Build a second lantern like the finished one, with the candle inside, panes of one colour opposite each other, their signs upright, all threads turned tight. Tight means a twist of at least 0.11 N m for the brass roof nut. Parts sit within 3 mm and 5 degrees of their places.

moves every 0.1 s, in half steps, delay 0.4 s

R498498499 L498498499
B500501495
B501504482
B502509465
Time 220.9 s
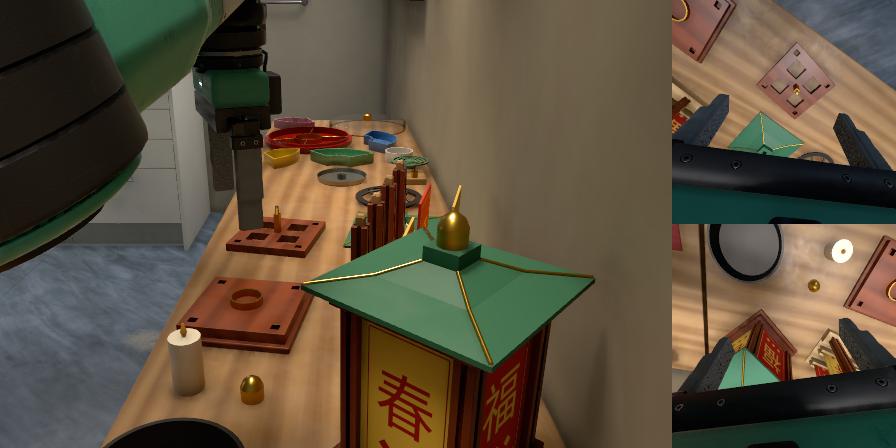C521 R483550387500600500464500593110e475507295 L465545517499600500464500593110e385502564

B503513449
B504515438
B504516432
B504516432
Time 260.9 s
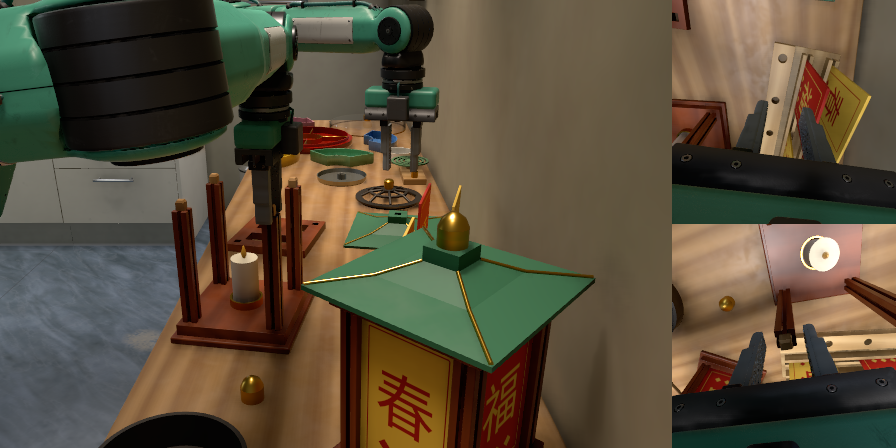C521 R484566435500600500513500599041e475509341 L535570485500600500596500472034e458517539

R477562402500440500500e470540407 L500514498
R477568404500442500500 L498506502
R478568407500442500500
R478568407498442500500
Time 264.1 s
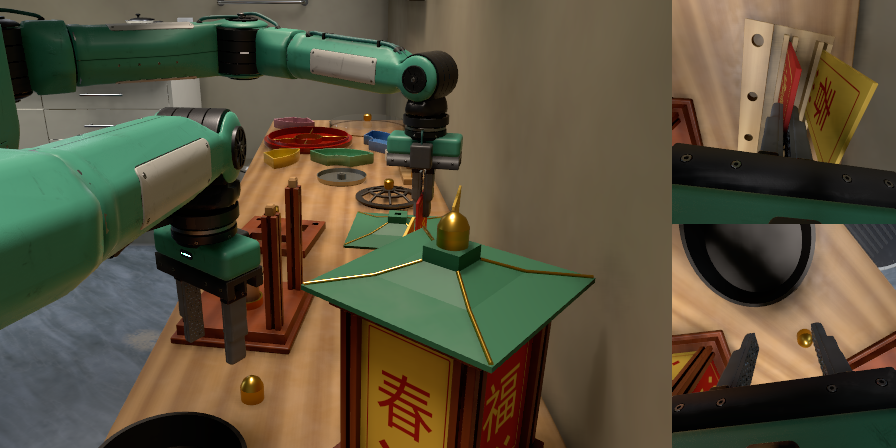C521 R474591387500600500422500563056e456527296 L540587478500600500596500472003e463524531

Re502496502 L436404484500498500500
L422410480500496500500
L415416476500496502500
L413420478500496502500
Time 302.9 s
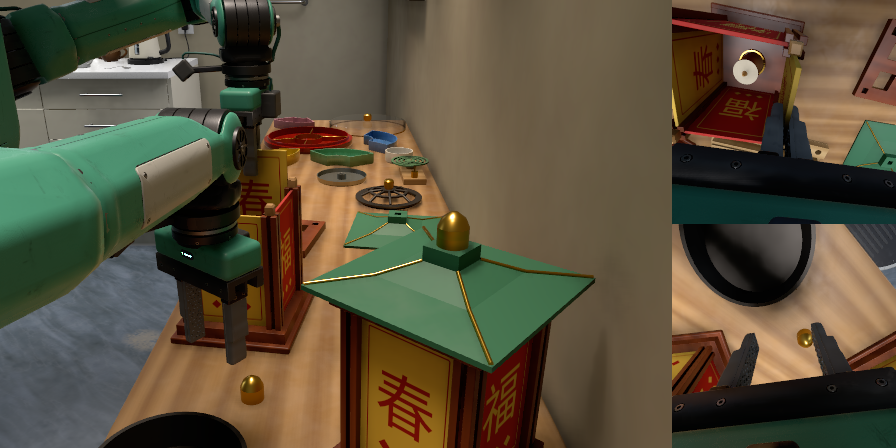C521 R474591388500600500422500563056e456526296 L474567469500600500517500599003e440502556

L498510500500500498509
L498526498
L498540498
L498542500
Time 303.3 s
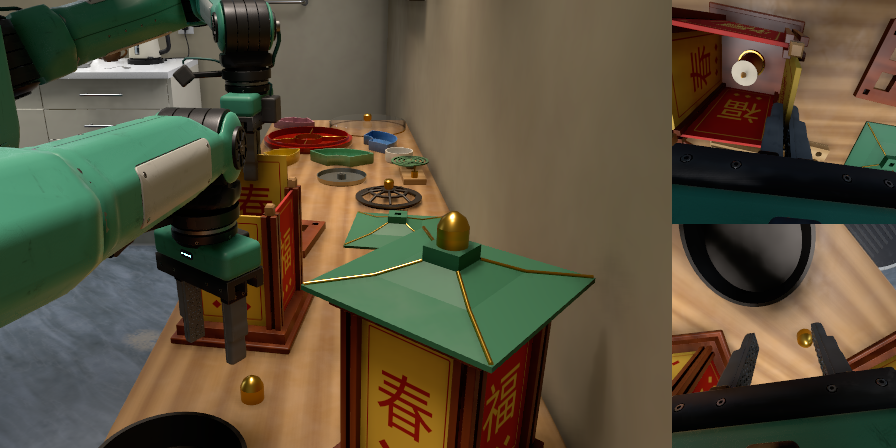C521 R474591388500600500422500563056e456526296 L474568470500600500517500599003e440502556

L498538500
L498532500e507510495
L498524500
L498516500
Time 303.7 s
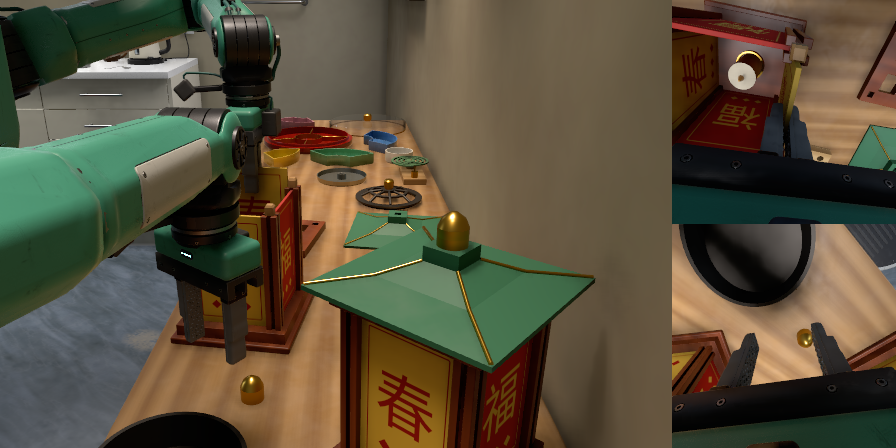C521 R474591388500600500422500563056e456526296 L474576469500600500517500599004e441506556

hold
L498502500500500500509
hold
hold
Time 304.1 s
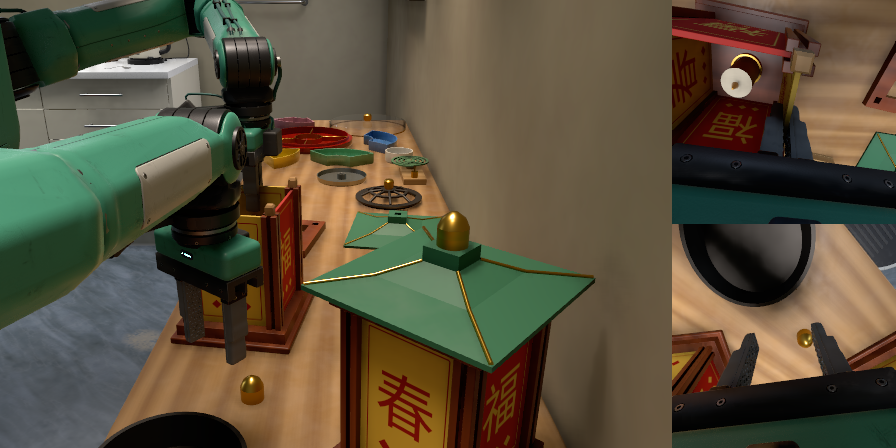C521 R474591387500600500422500563056e456527296 L474581469500600500517500599004e442507555

hold
hold
L498498500
hold
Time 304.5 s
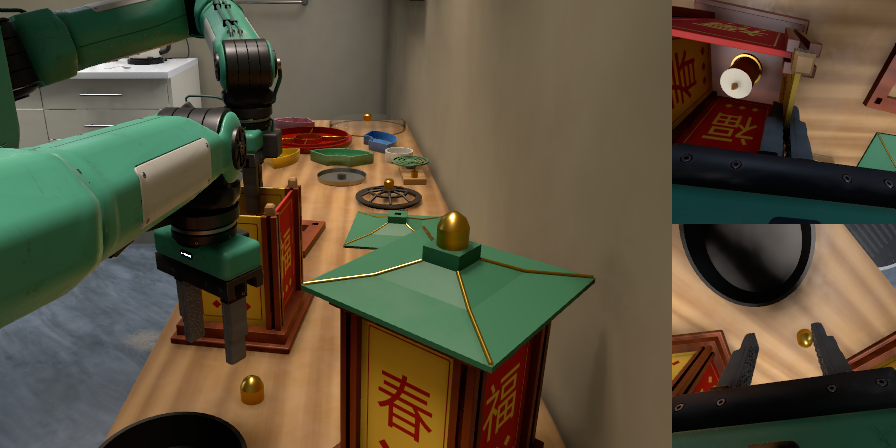C521 R474591387500600500422500563056e456527296 L474581469500600500517500599004e442507555

hold
hold
L498498500500500500520
hold
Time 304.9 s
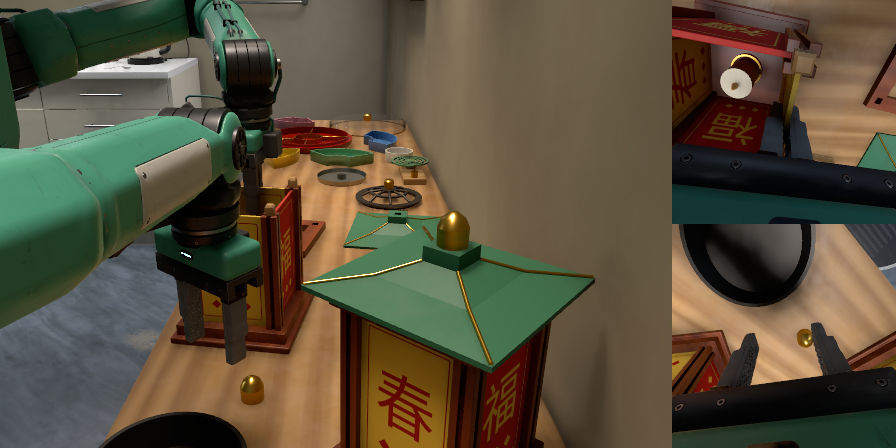C521 R474591388500600500422500563056e456527296 L474581469500600500517500599004e442507555

hold
hold
L498488500
L498462502
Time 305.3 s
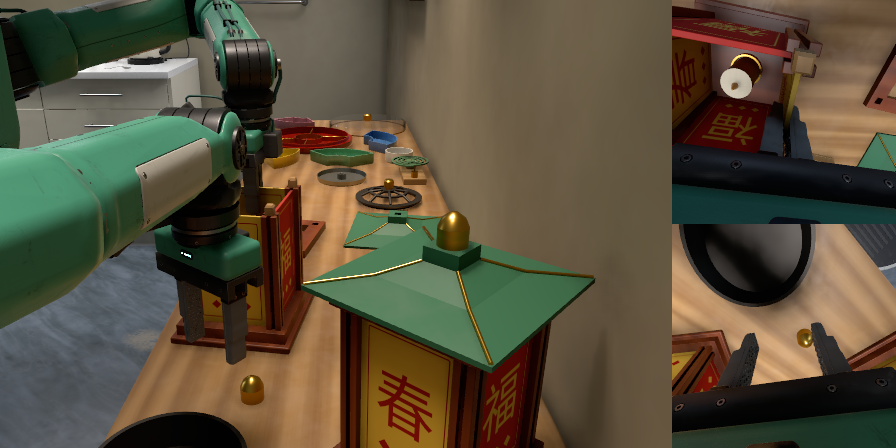C521 R474591388500600500422500563056e456527296 L474581469500600500517500599024e442507555

L496436509
L495424526
L497438552500502500516
L499476581e436506549
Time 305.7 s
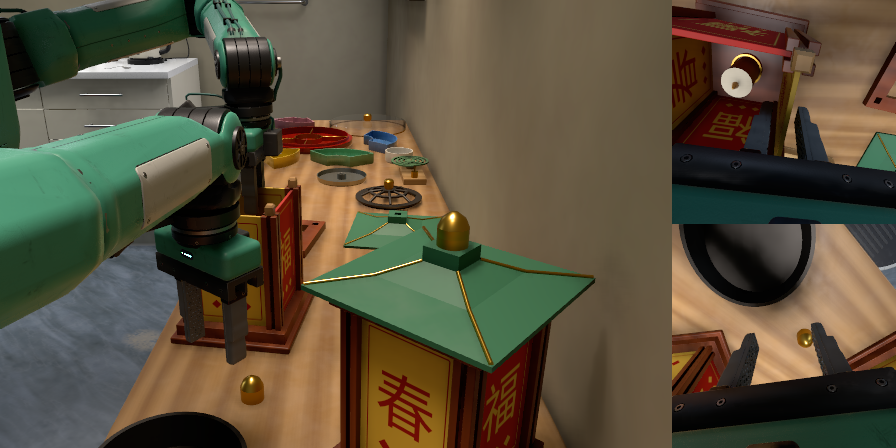C521 R474591388500600500422500563056e456527296 L474578469500600500517500599024e441506555

L500514600500502500500e427524556
L499536606500502500500e425538553
L499546606e424542551
L499550604502502500500
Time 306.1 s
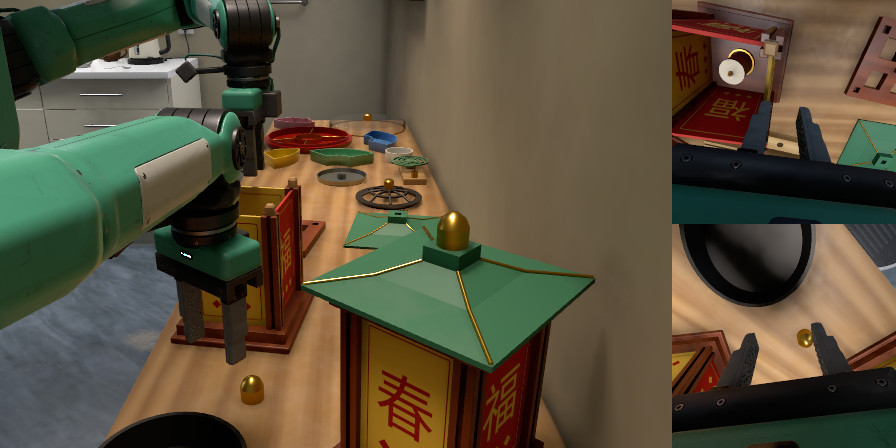C521 R474591387500600501422499563056e456527296 L474567479500600500518500598040e432504563

L499550604502504500500
L499548604
L499546604500502500500
L499548604500502500500
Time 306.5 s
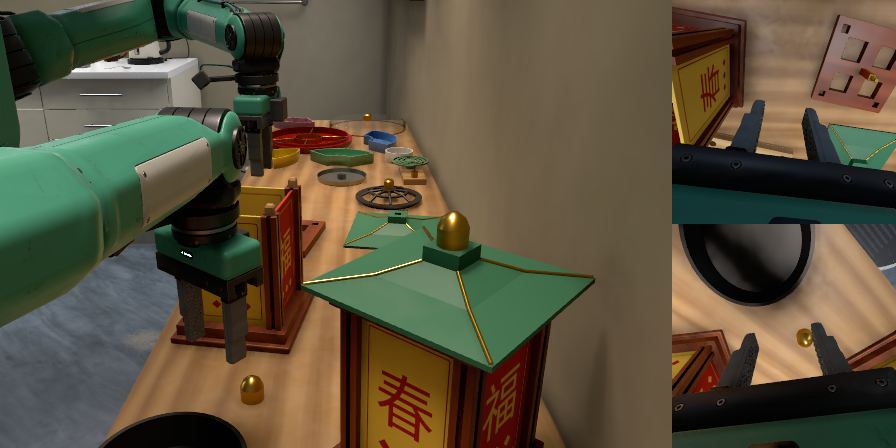C521 R474591388500600500422500563056e456527296 L475576501500600500519500598040e415512574

L499552593
L501556573502502498500
L499556549
L500546522
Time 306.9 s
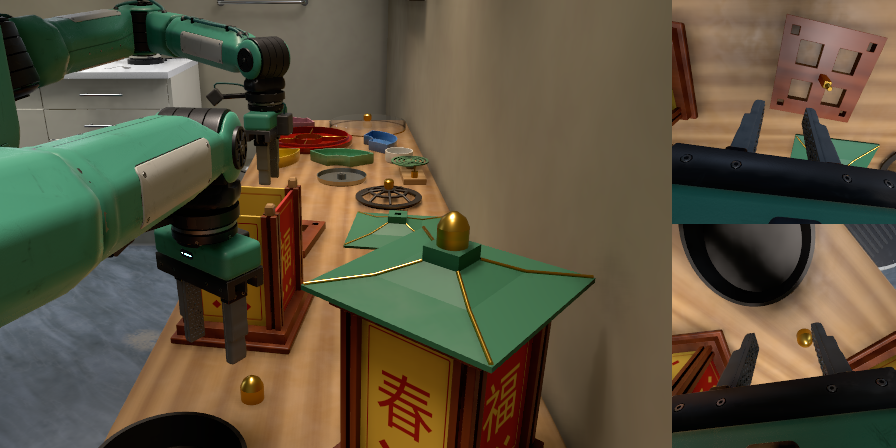C521 R474591388500600500422500563056e456527296 L475586523499600499522501598040e400520579

L499530506e507498497
hold
hold
hold
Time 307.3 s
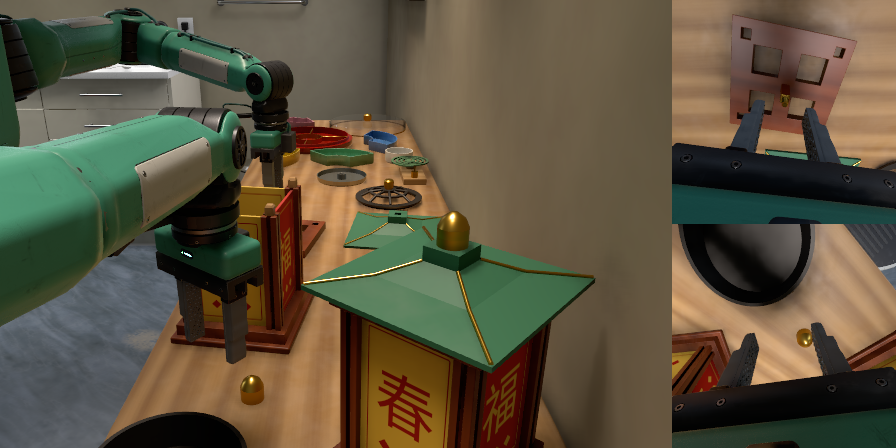C521 R474591388500600500422500563056e456527296 L475598535500600500523500597040e395523581

hold
L498498498
hold
L499498496
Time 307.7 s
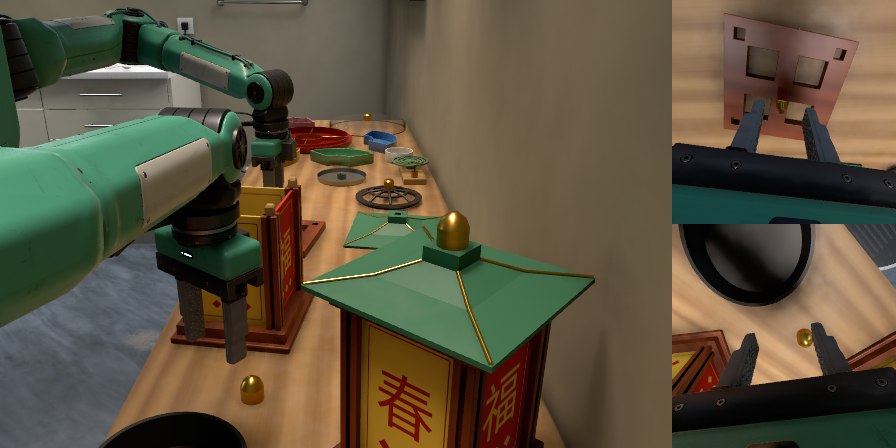C521 R474591388500600500422500563056e456527296 L475600535500600500523500597040e396523580

hold
hold
hold
L503520496
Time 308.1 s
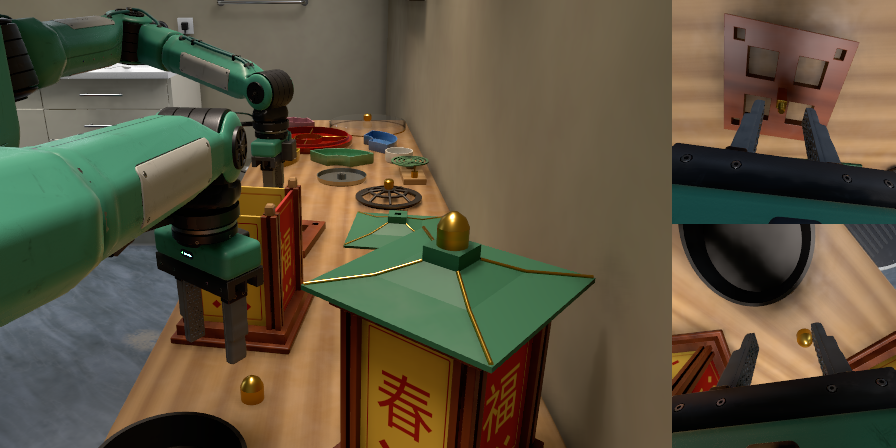C521 R474591388500600500422500563056e456527296 L475600535500600500522500597040e396523580

L505544495500502500500
L505560495
L502562498
L498548500
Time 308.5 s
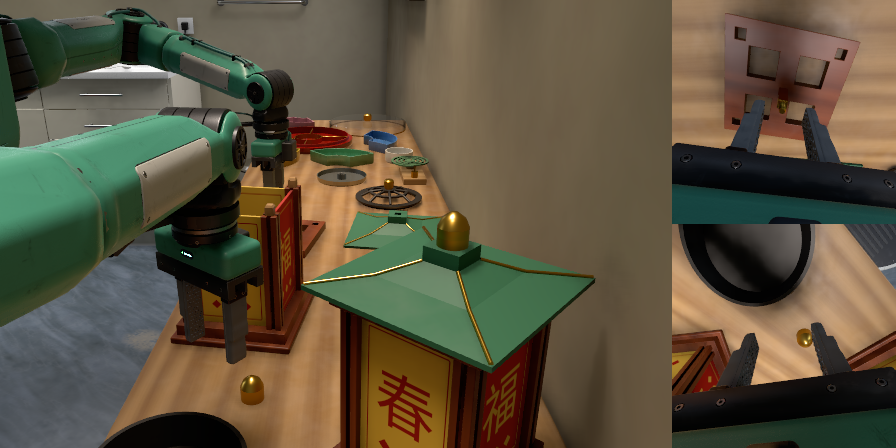C521 R474591388500600500422500563056e456527296 L475601535500600500522500597040e397523580

L496530497500500500460
L498512498
L498506498
hold
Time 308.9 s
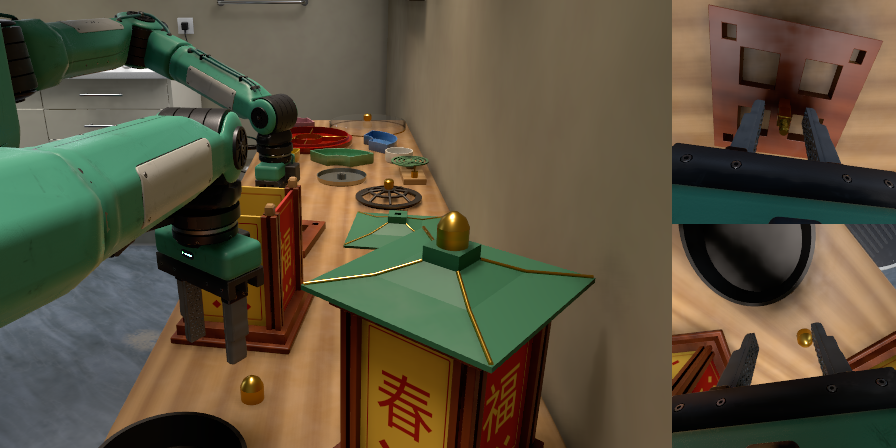C521 R474591388500600500422500563056e456527296 L476614534500600500523500597040e401525579

hold
hold
hold
L498470500
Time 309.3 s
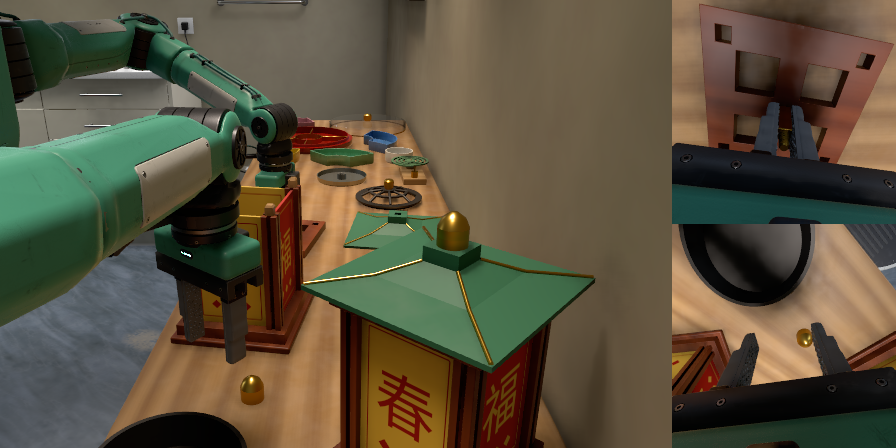C521 R474591388500600500422500563056e456527296 L476615534500600500523500597012e402525579

L498436498
L499402496e479480504
L496386491e483478503
L497380483e489480502
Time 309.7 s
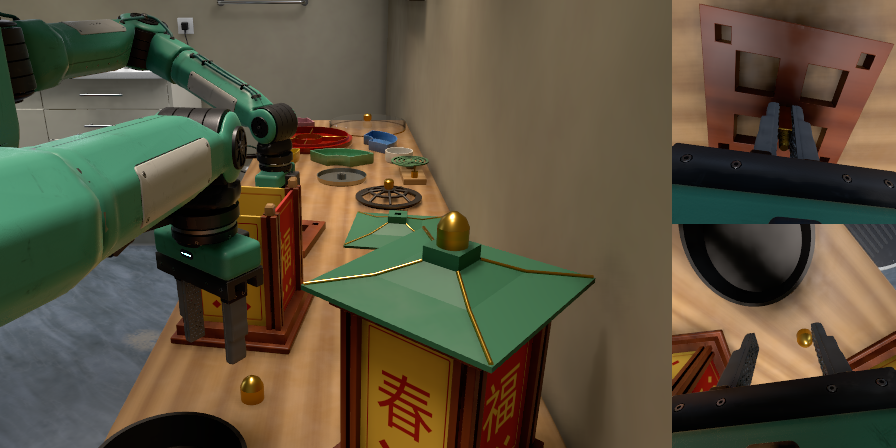C521 R474591388500600500422500563056e456527296 L476615534499600500523500597012e402525579

L497382473e502482498
L497384461e513478496
L495390450500498500500e524472492
L495396440e532466490
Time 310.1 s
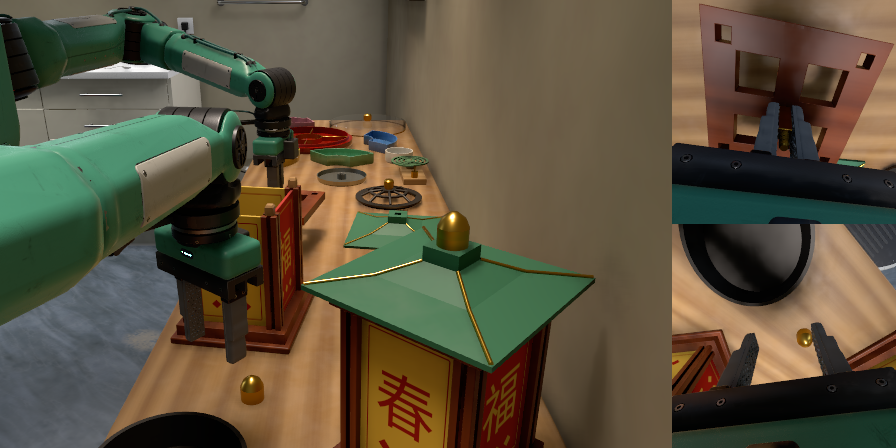C521 R474591388500600500422500563056e456526296 L476596533500600500523500597012e397522580

L494404432
L494416420500498500500
L493430407
L491450395500498500500
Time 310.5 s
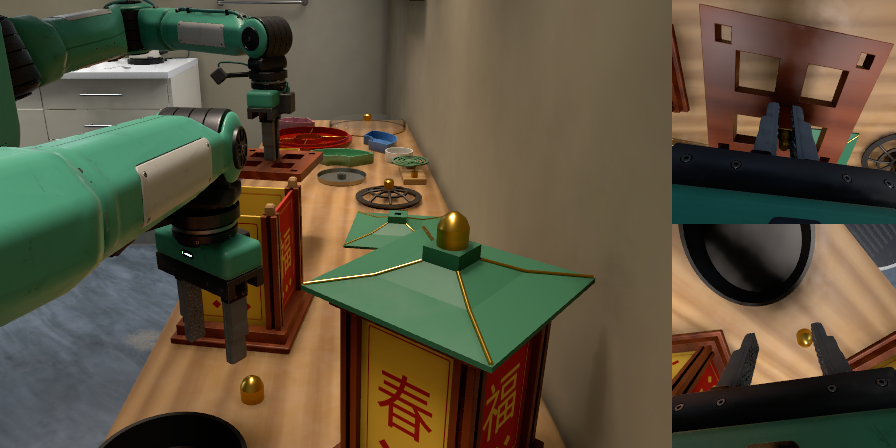C521 R474591388500600500422500563056e456527296 L475571524500600500522500597012e400516579

L492468387500498500500e577452459
L491484384500498500500
L493490383
L491496380500498500500
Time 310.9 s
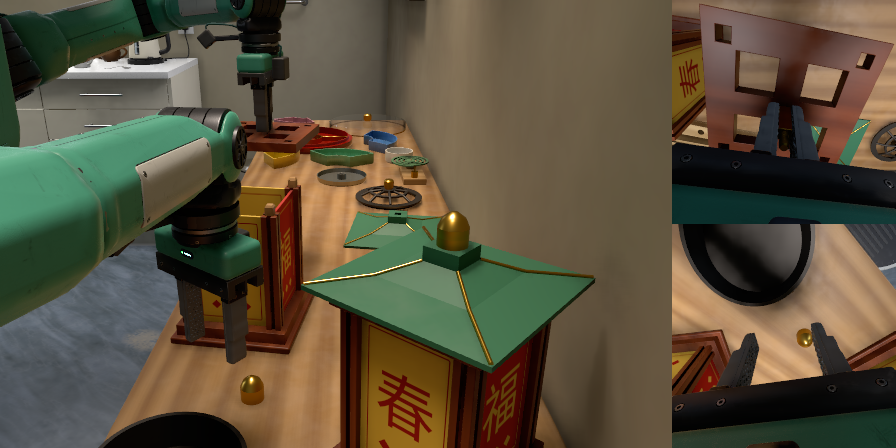C521 R474591388500600500422500563056e456527296 L474556505500600500521500598012e412508574

L491496380498496500500e586462428
L491496382e581462423
L492496389e576466420
L493506405500498500500e566480429
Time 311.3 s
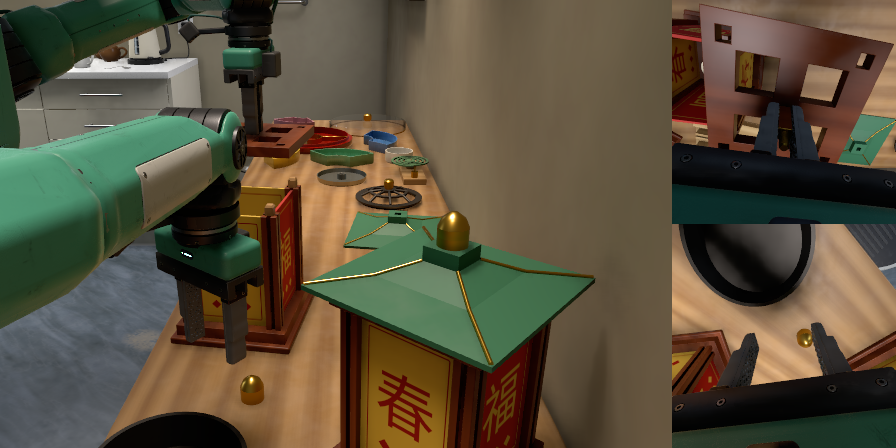C521 R474591388500600500422500563056e456527296 L473554481500600501519499598012e429500563

L497516428e551492442
L497526461e530502467
L499526486
L498516500
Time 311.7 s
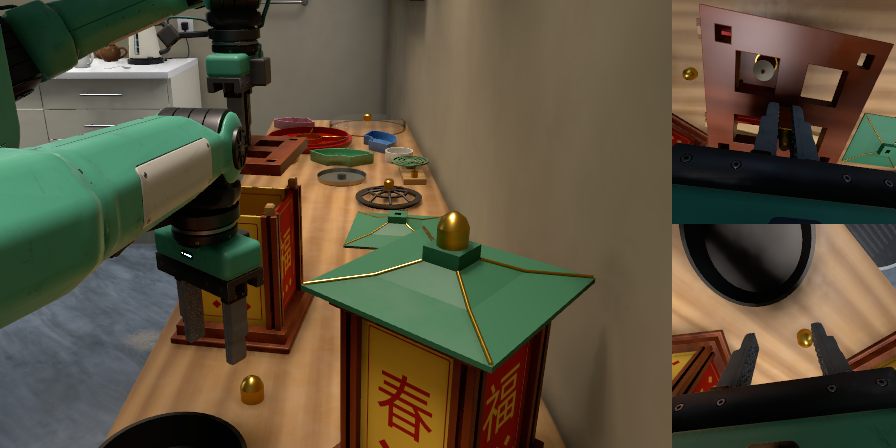C521 R474591387500600500422500563056e456527296 L471555459500600501518500598012e444493548

hold
hold
hold
hold
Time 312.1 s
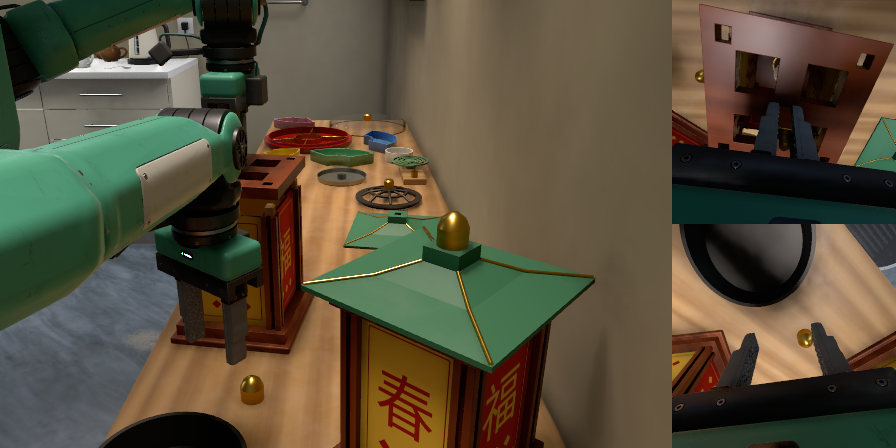C521 R474591388500600500422500563056e456527296 L471560454500600500517500599012e448493543

hold
L498498502
hold
hold
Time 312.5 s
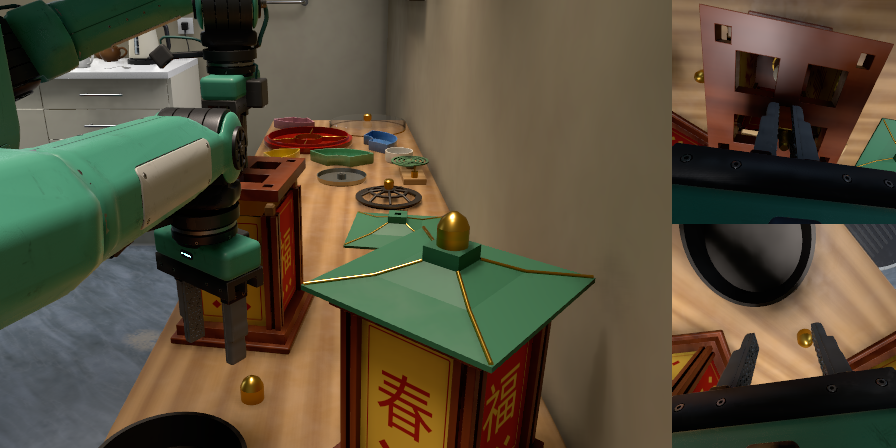C521 R474591387500600500422500563056e456527296 L471560454500600500517500598012e448493543

hold
L496500501
L498504502
L498508500
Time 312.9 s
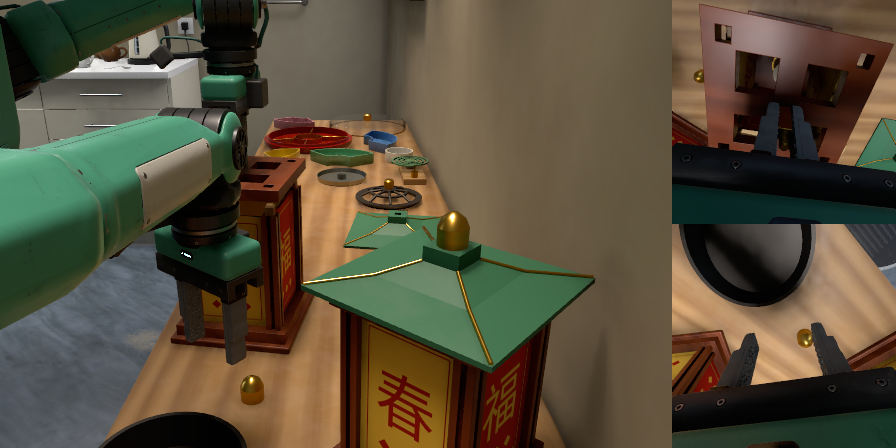C521 R474591387500600500422500563056e456527296 L471560454500600500517500599012e448493543

L498508500
L496508499
L498508500
L498510500
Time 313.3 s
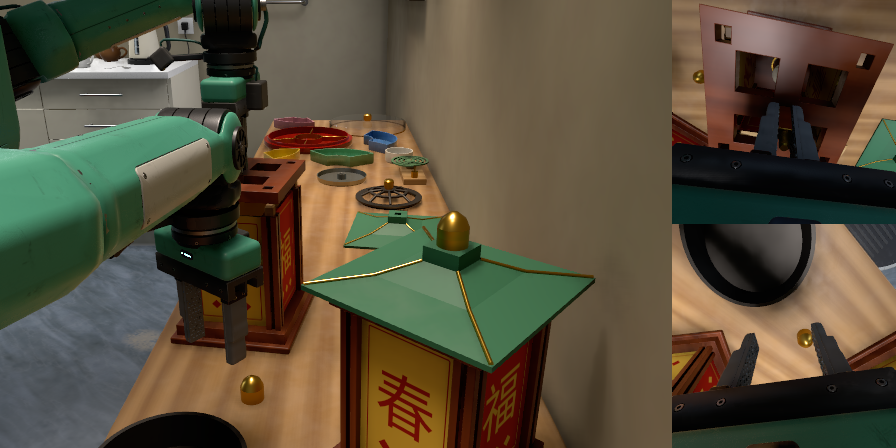C521 R474591387500600500422500563056e456527296 L471561454500600500517500599012e448494544

L498510500
L498508500
L498508500
L498508500
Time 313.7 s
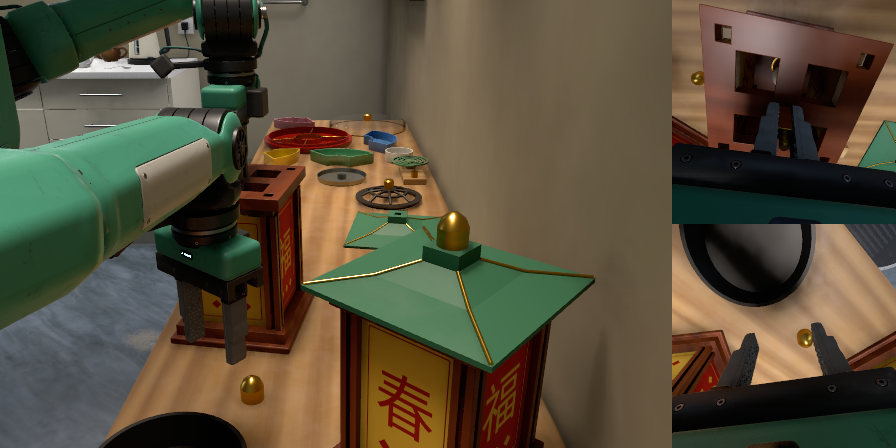C521 R474591387500600500422500563056e456527296 L471564454500600500517500598012e449495544

L498506500
hold
hold
L498498500
